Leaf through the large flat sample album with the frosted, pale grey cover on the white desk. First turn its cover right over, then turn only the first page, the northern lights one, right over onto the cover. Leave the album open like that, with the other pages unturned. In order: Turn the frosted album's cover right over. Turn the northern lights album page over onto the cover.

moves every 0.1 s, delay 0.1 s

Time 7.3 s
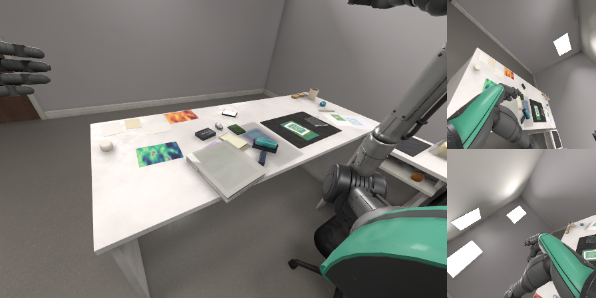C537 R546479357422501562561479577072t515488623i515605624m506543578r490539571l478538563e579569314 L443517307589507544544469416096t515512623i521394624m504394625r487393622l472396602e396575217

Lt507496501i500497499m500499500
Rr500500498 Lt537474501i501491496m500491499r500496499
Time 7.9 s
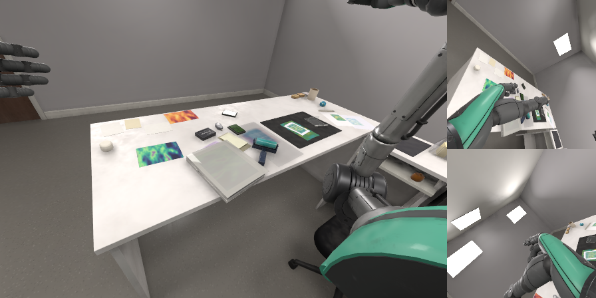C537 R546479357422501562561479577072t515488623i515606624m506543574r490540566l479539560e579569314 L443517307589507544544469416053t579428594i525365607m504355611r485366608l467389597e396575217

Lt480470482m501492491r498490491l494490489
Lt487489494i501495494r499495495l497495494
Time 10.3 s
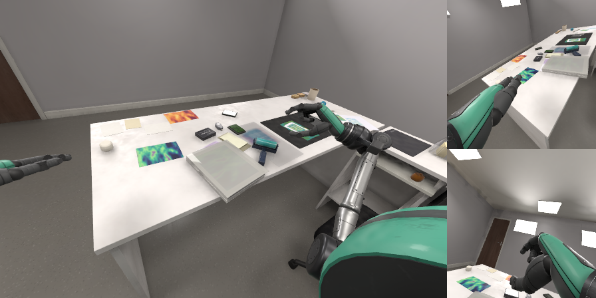C537 R560564370416548523464417542032t515514624i515577625m506543575r490540566l478539560e573600289 L420587302532594509499510400030t556396574i527357597m505346602r483355597l461379588e394578197

R506540506510490487500t500502500i500497500 L490537498501508519500
R507540507510491487500t501508499i501491499m500500498r500500498l501500498 L490537497502508518500
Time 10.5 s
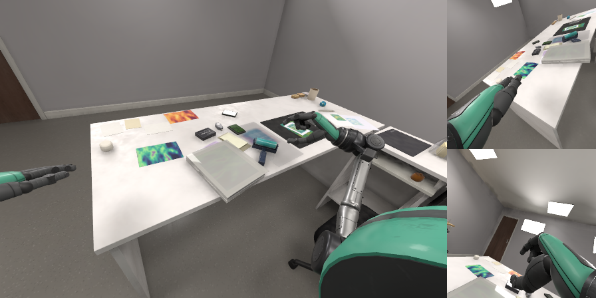C537 R561570371418553521456417535030t515515624i515576625m506543574r490540566l478539560e574599289 L418593302523597508494510401030t556396574i527357597m505346602r483355597l461379588e394578196

R506541507510491487500t500502500i500501500m500500499r500500499l501500500 L489539497501508518500
R506542507511491486500i500503500m500500501r500500501e520488503 L492529497501506514500
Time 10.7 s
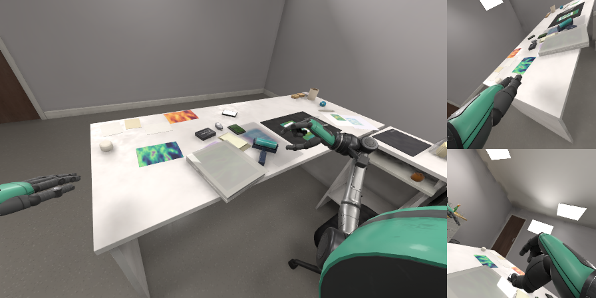C537 R563581372422560520445420524023t515520624i516572625m506543573r490540565l479539559e578596291 L415603301508599508485509402030t556396574i527357597m505346602r483355597l461379588e395579193

R506543507511491486500m500500501r500500501e520487503 L496514499
R507544507511491487500
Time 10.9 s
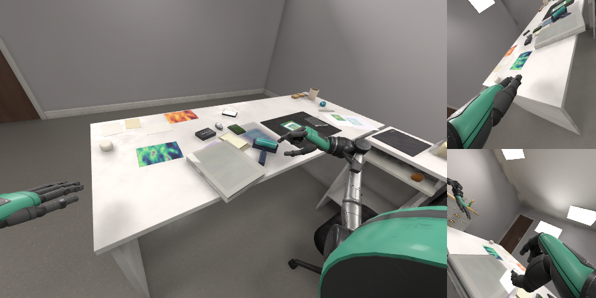C537 R564588373426564520438423516026t515518624i515576625m506543574r490540566l479539560e580595291 L414606301502600509482509402030t556396574i527357597m505346602r483355597l461379588e395579193

R507545507510491487500t500499500
R507547507510491486500
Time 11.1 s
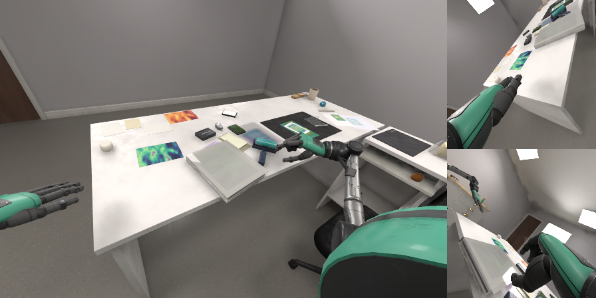C537 R566598375430569520431428506027t515518624i515576625m506543574r490540566l479539560e583592293 L413606301502600509482509402030t556396574i527357597m505346602r483355597l461379587e395579192

R507548508511491486500
R506537506508493490500
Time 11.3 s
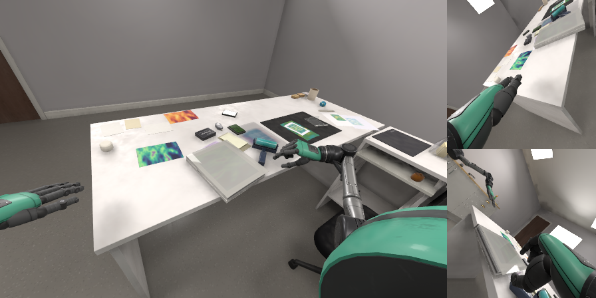C537 R567608376436574521424435496028t515517624i515576625m506543574r490540566l479539560e585589295 L413606301502600509482509402030t556396574i527357597m505346602r483355597l461379587e395579192

R503517503504497495500
R501503500
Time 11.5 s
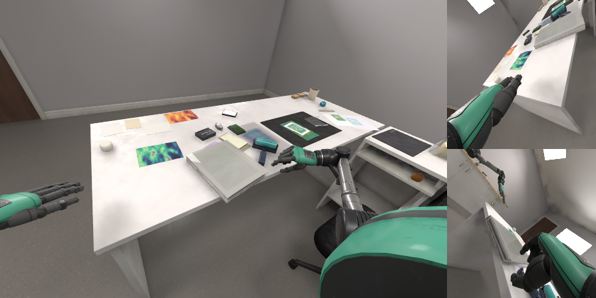C537 R569615377439576521421440490028t515517624i515576625m506543574r490540566l479539560e586586298 L413606301502600509482509402030t556396574i527357597m505346602r483355597l461379587e395579192

Ll499498497
hold
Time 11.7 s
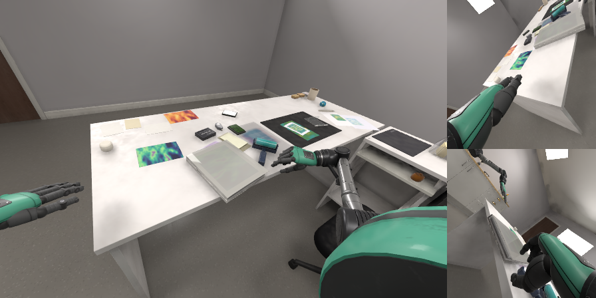C537 R569615377440577522420440490028t515517624i515576625m506543574r490540566l479539560e586586298 L413606301502600509482509402030t556396574i527357597m505346602r483355597l461379587e395579192

R495502498 L500500500500500501500
R486507494
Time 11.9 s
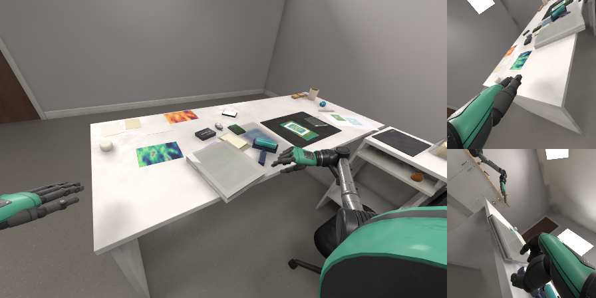C537 R569615377440577522420441490028t515517624i515576625m506543574r490540566l479539560e586586298 L413606301502600509482509402030t556396574i527357597m505346602r483355597l460379587e395579192

R480509493
R478509494
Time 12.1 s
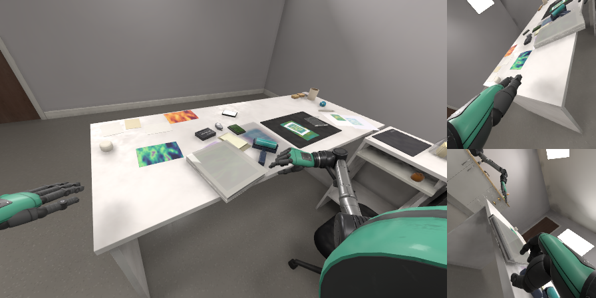C537 R564617376440577522420441490028t515517624i515576625m506543574r490540566l479539560e584590295 L413606301501600509482509402030t556396574i527357597m505346602r483355597l460379587e395579192

R479506498
R480505502501500500500
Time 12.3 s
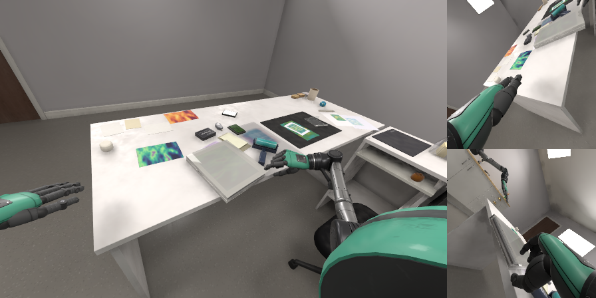C537 R560619375440577522420441490028t515517624i515576625m506543574r490540566l479539560e582592293 L413606301501600509482509402030t556396574i527357597m505346602r483355597l460379587e395579192

R483501506
R486500509500500500500
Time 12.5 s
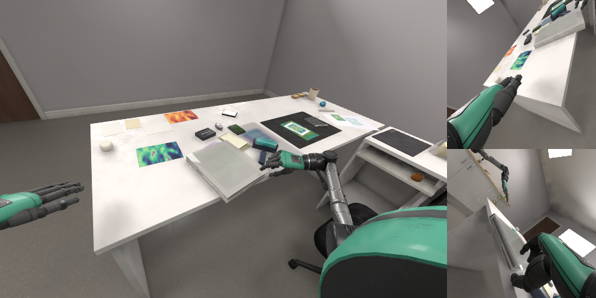C537 R556619376440577523420441489028t515517624i515576625m506543574r490540566l479539560e580593294 L413606301501600509482509402030t556396574i527357597m505346602r483355597l460379587e395579192

R489499510
R490500509
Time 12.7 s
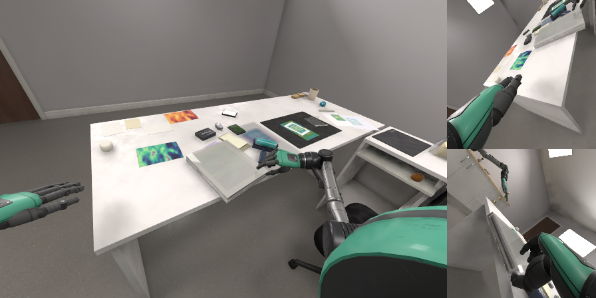C537 R554620378440577522420441489028t515517624i515576625m506543574r490540566l479539560e580593294 L413606301501600509482509402030t556396574i527357597m505346602r483355597l460379587e395579192

R493497506
R495493503
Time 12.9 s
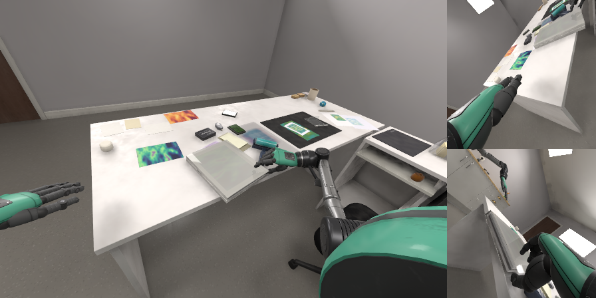C537 R552620379440577522420441489028t515517624i515576625m506543574r490540566l479539560e579592296 L413606301501600509482509402030t556396574i527357597m505346602r483355597l460379587e395579192

R497488501
R497485500
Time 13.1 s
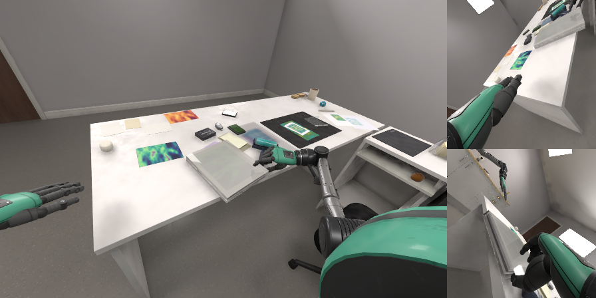C537 R551617380440577522420441489028t515517624i515576625m506543574r490540566l479539560e578592297 L413606301501600509482509402030t556396574i527357597m505346602r483355597l460379587e395579192

R498480498500500501500
R498476497499499502500
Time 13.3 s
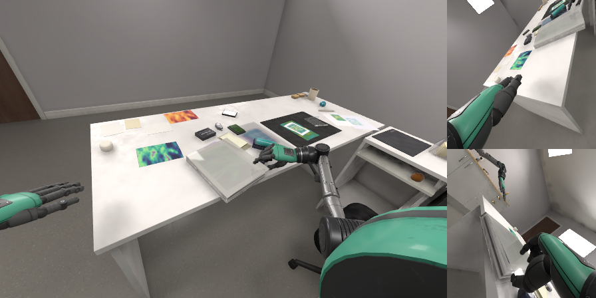C537 R551613380440577522420441489028t515517624i515576625m506543574r490540566l479539560e578592296 L413606301501600509482509402030t556396574i527357597m505346602r483355597l460379587e395579192

R496470496498498503500
R493464494497498503500t501501500
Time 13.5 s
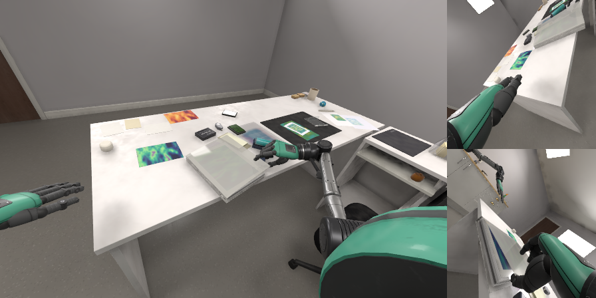C537 R550609379439576521421440489028t515517624i515576625m506543574r490540566l479539560e578592296 L413606301501600509482509402030t556396574i527357597m505346602r483355597l460379587e395579192

R489460490497497502500
R485459486498495501500e508499497
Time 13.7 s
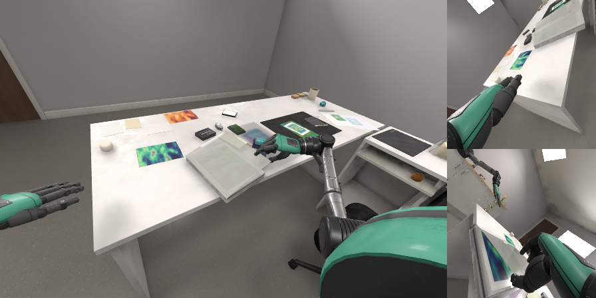C537 R548602378437575519422438490028t515517624i515576625m506543574r490540566l479539560e578592297 L413606301501600509482509402030t556396574i527357597m505346602r483355597l460379587e395579192

R486469487499495501500e510498497
R493485493
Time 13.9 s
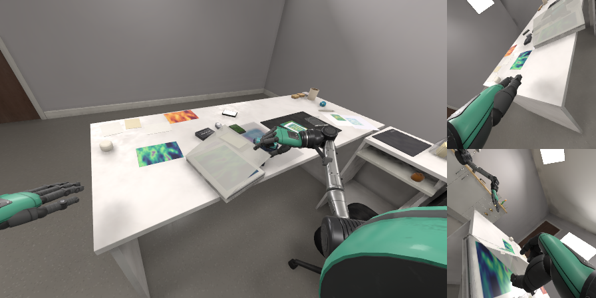C537 R545592374436576515423438487028t515517624i515576625m506543574r490540566l479539560e580591296 L413606301501600509482509402030t556396574i527357597m505346602r483355597l460378587e395579192

hold
R500500500
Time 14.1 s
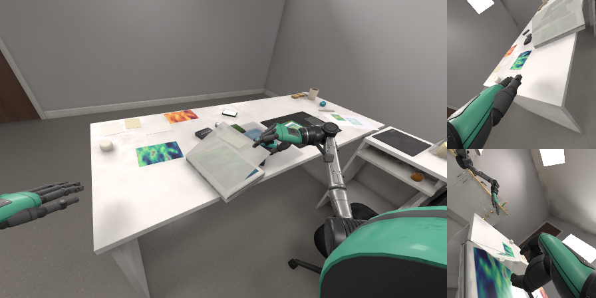C537 R544591374436575515423437487028t515517624i515576625m506543574r490540566l479539560e581591296 L413606301501600509482509402030t556396574i527357597m505346602r483355597l460378587e395579192

hold
R494491494501499499500t500503500i500497500
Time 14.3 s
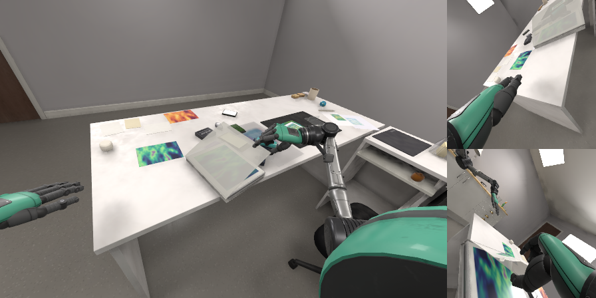C537 R544591374436575514423437487028t515517624i515576625m506543574r490540566l479539560e580591296 L413606301501600509482509402030t556396574i527357597m505346602r483355597l460378587e395579192

R486479487503496498500t500508499i500492499m500500498r500500498l500500498
R478470479505493495500t500516497i501485497m500500497r500500497l500500497e504500496
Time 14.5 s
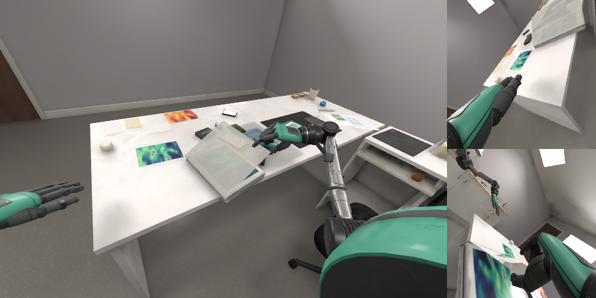C537 R543589372436576515423438485026t515519624i515575625m506543574r490540566l479539560e580591295 L413606301501600509482509402030t556396574i527357597m505346602r483355597l460378587e395579192

R472468474507492494500t502524494i503477494m500500497r500500497e505499497 Ll500498497
R469469471509492492500t501517496i502484496m500500497r500500497l501500497
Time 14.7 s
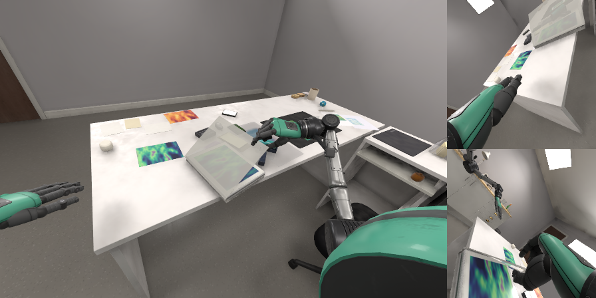C537 R538583368439578514421442479010t515529623i516565623m506543572r490540564l479539558e581592295 L413606301501600509482509402030t556396574i527357597m505346602r483355597l460378587e395579192

R467472469511491491500t499491503i498509503m500500503r500500503l500500502
R466477468513491490500i497516505m500500502r500500502l500500502
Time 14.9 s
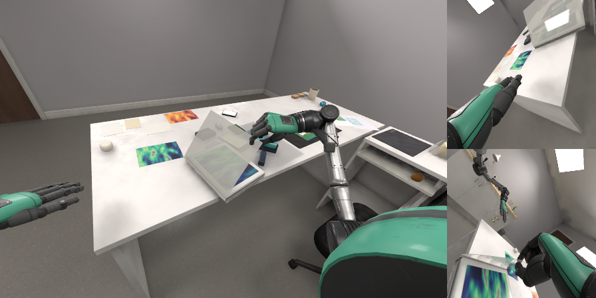C537 R530575360444581517419451468000t516537621i517557622m506543571r490540563l479539557e582592294 L413606301501600509482509402030t556396574i527357597m505346602r483355597l460378587e395579192

R467483469513491489500t499488504i498512504m500500502r500500502l500500503
R469490471513492488500t500497501i499502501m500500501r500500501
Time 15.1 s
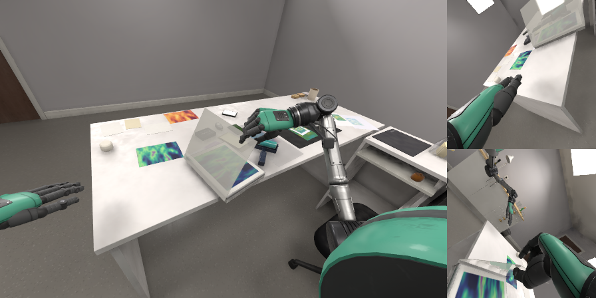C537 R523572354449583522418461458016t515525625i515569626m506543573r490540565l479539559e582591295 L413606301501600509482509402030t556396574i527357597m505346602r483355597l461378587e395579192

R470495473513493488500t500502500i500497500
R471498473513493488500
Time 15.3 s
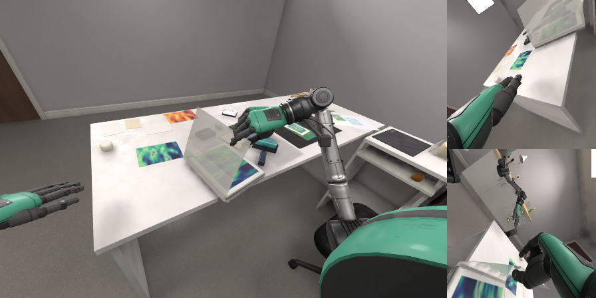C537 R519571350454585526417470453016t515525625i515569626m506543573r490540565l479539559e582591295 L413606301501600509482509402030t556396574i527357597m505346602r483355597l461378587e395579192

R471499473513494487500
R469501472512494486500
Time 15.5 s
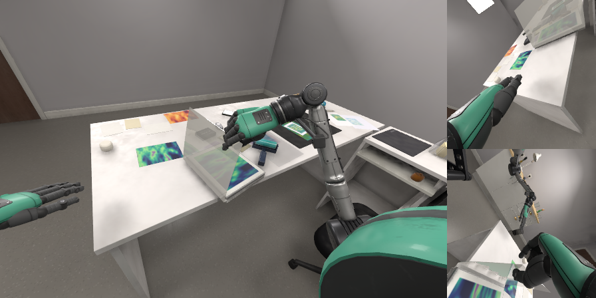C537 R511571343462586534417485445013t515527625i515566626m506543574r490540566l479539560e583589297 L413606301501600509482509402030t556396574i527357597m505346602r483355597l461378587e395579192

R466504469512494486500
R464512467511495487500e493494511
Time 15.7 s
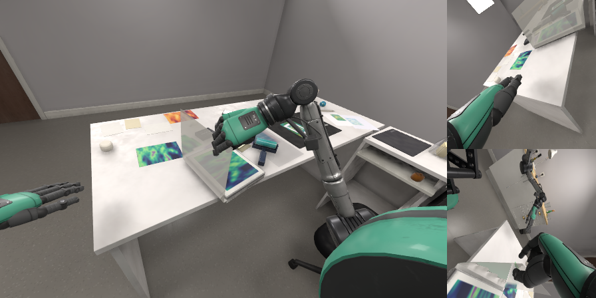C537 R505572338470587540419499441013t515527625i515566626m506543574r490540566l479539560e583587299 L413606301501600509482509402030t556396574i527357597m505346602r483355597l461378587e395579192

R463520465511496487500e488498509
R462526466511497488500t500498500i500502500
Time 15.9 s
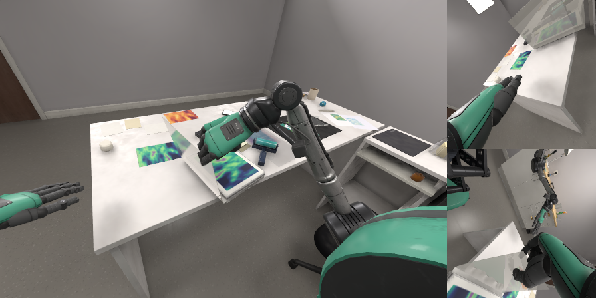C537 R498576331477586546421511439013t515527625i515566626m506543574r490540566l479539560e580586302 L413606301501600509482509402030t556396574i527357597m505346602r483355597l461378587e395579192

R463529467511498488500t501500500i500500499
R465534470510499488500t500496500i500504500
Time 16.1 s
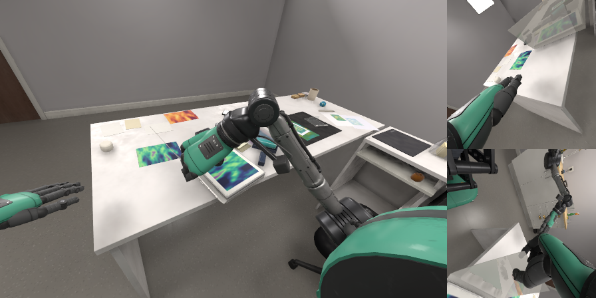C537 R492580326482584551423520439014t515527625i515567626m506543574r490540566l479539560e579586303 L413606301501600509482509402030t556396574i527357597m505346602r483355597l460378587e395579192

R467538472509500489500t500499500i500501500
R471543476509500490500t500495500i500505500
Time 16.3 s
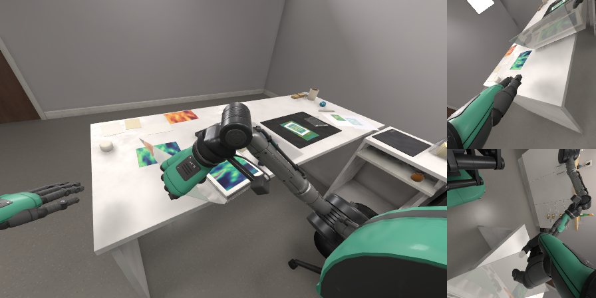C537 R485587320490582557426532441016t515525625i515569625m506543574r490540566l479539560e574586305 L413606301501600509482509402030t556396574i527357597m505346602r483355597l460378587e395579192

R475546479508500491500t500499500i500501500
R481548483507500492500t500495500i500504500
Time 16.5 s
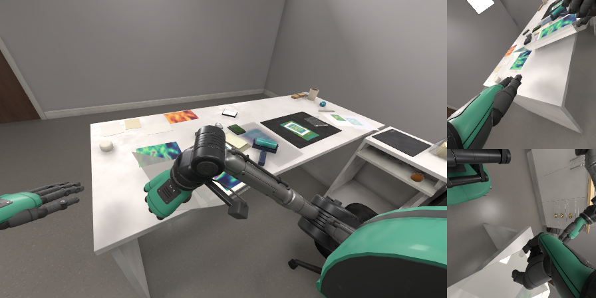C537 R480596315496579562428541443019t515523625i515571625m506543574r490540566l479539560e569588305 L413606301501600509482509402030t556396574i527357597m505346602r483355597l460378587e395579192

R487547487505500494500t500499500i499500500e493514487
R492542491503499496500t500496500i499504500e500513487
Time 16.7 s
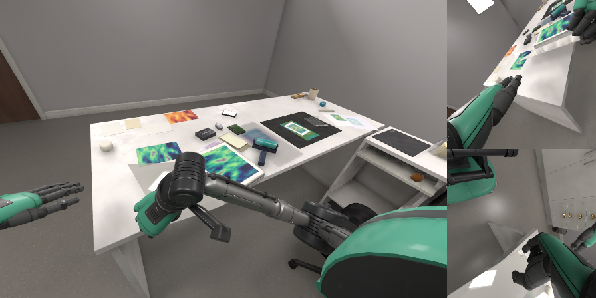C537 R476608312501575566431548446022t515521625i515573626m506543574r490540566l479539560e565592302 L413606301501600509482509402030t556396574i527357597m505346602r483355597l460378587e395579192

R495535493502499498500t500500499i500499500
R497526492t500496500i500503500
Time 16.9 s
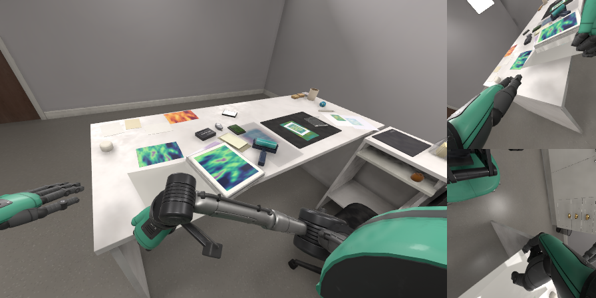C537 R475615310502574567433550446024t515520624i515574626m506543574r490540566l479539560e565594300 L413606301501600509482509402030t556396574i527357597m505346602r483355597l460378587e395579192

R499517489t500497500
R498508486
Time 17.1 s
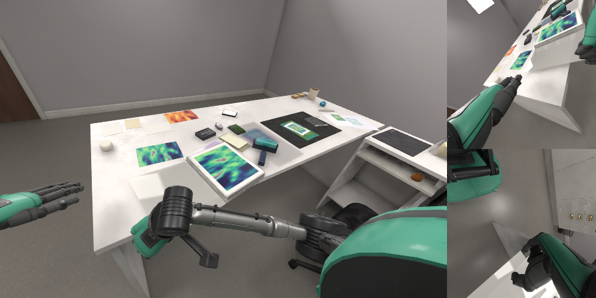C537 R475619309502574567433551446025t515519624i515575626m506543574r490540566l479539560e566594299 L413606301501600509482509402030t556396574i527357597m505346602r483355597l460378587e395579192

R498503482
R498500485
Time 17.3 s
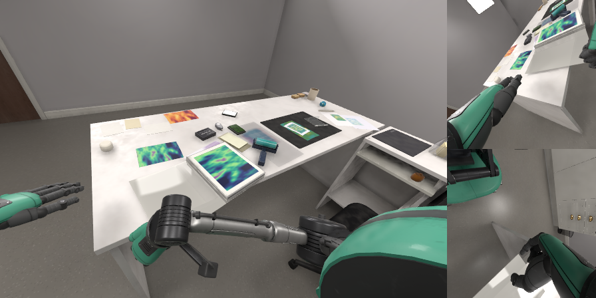C537 R474620306502574567432550446027t515518624i515576626m506543574r490540566l479539560e566595298 L413606301501600509482509402030t556396574i527357597m505346602r483355597l460378587e395579192

hold
hold
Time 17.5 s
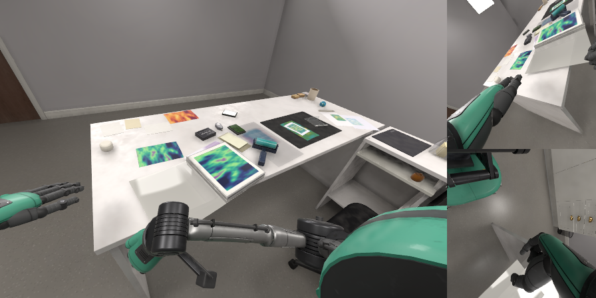C537 R474620303502574567432551446027t515517624i515576626m506543574r490540566l479539560e565596297 L413606301501600509482509402030t556396574i527357597m505346602r483355597l460378587e395579192

hold
R505487503497501502500 L511500503
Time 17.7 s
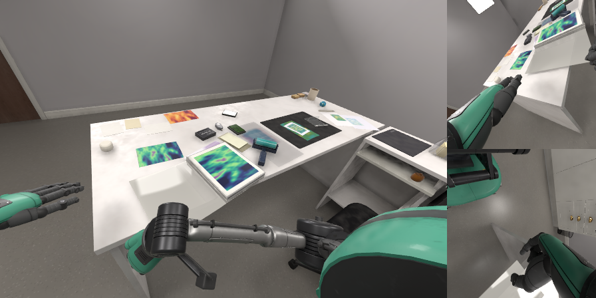C537 R474620303502574567432550446027t515517624i515576626m506543574r490540566l479539560e565596297 L413606301501600509482509402030t556396574i527357597m505346602r483355597l460378587e395579192

R512476508495502504500 L521501507
R522477520494502505500 L528502510500499500500
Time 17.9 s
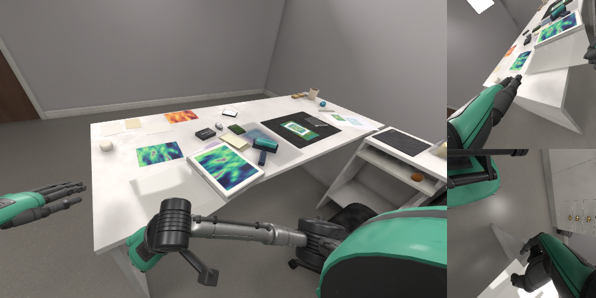C537 R476615304501576565430547445027t515517624i515576626m506543574r490540566l479539560e567595298 L417607302501600509482509402030t556396574i527357597m505346602r483355597l460378586e396580195

R529487531495501506500 L529502511l500499498
R534493538495501507500 L531503510
